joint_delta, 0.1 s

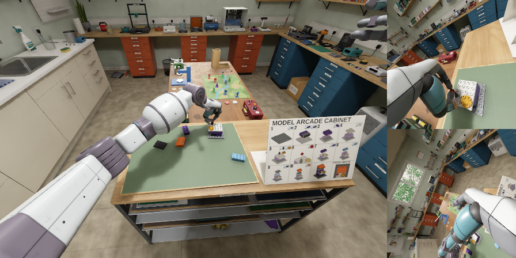R joints 26 60 37 136 -111 83 -54, 519 -417 617, 72 69 -12, 61 -70 -38, 119, tips 21 -14 152, 30 130 154, 6 130 155. L joints 71 8 -60 66 58 -58 -9, 822 -167 88, 3 -4 -100, -58 81 -5, 1, tips 25 -42 133, 27 -71 136, 9 -56 79. Torso joints 546. Camera 140 -6 670, 73 -5 -69, -7 -100 0

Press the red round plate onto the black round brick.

R501501499499500499500500 L499500500499499501500499t501493497i501506497m500500500
